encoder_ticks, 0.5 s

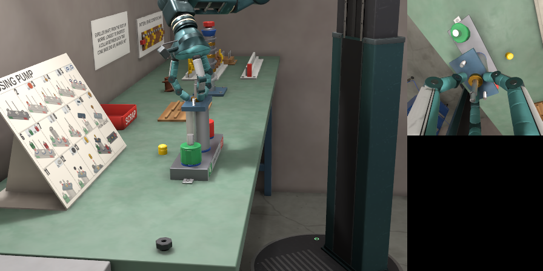R joints -16 36 57 43 -86 108, 532 221 176, -10 6 -99, 0 -100 -6, 36, tips 0 -27 153, 23 13 153, -23 13 153. Torso joints 837. Base. Camera 964 1491 477, -32 -90 -29, -94 34 -3
1866,2463,2702,2540,1068,3276,36,0,-27,153,23,13,153,-23,13,153,837,0,0,2048

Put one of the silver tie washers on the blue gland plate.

1866,2462,2732,2539,1046,3296,37,0,-26,153,24,13,153,-23,14,153,837,0,0,2048
